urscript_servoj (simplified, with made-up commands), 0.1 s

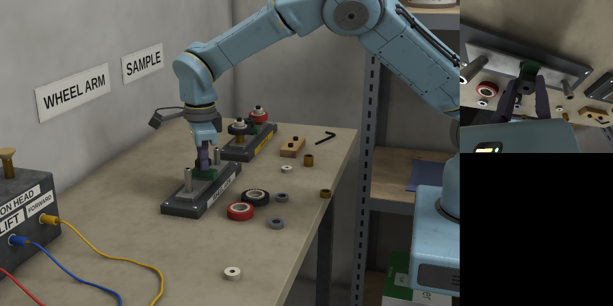R joints -38 45 -38 86 11 70 121, 615 147 919, 1 0 -100, 52 -85 0, 30. Torso joints 468. Camera 190 1119 1337, 33 -87 -36, -94 -34 -3
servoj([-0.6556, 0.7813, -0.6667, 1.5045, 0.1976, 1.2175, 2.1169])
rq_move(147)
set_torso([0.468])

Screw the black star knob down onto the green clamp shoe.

servoj([-0.6539, 0.7811, -0.6638, 1.5039, 0.1957, 1.2168, 2.1102])
rq_move(104)
